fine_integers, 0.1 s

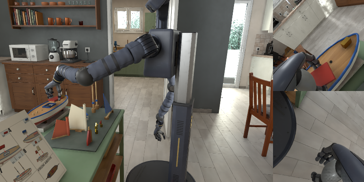R 89 -338 417, -56 -15 -81, 83 -6 -56, 31, tips 15 24 124, 21 70 125, 4 70 125, -12 70 122, -28 73 110. L 688 251 899, -1 0 -100, -100 -2 1, 49, tips 15 -13 124, 23 -77 126, 6 -77 125, -11 -43 56, -22 -41 51. Base. Camera -252 1135 1286, 36 -89 -27, -93 -38 1
8860,-33843,41695,-19440,-19253,7648,3075,1507,2397,12397,2093,6958,12508,406,6986,12481,-1244,7040,12170,-2774,7267,10957,68753,25052,89890,22316,-21973,-133,4909,1489,-1332,12448,2339,-7746,12551,627,-7737,12529,-1051,-4263,5611,-2193,-4135,5110,0,0,0

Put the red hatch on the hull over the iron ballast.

8868,-33859,41685,-19441,-19255,7650,3114,1517,2370,12403,2090,6974,12511,408,7001,12486,-1246,7120,12167,-2749,7274,10960,70546,27301,89818,23937,-20238,-65,3411,1534,-2931,12247,2338,-7052,12458,560,-6834,12342,-1073,-4288,5580,-2122,-4056,5176,4,0,1
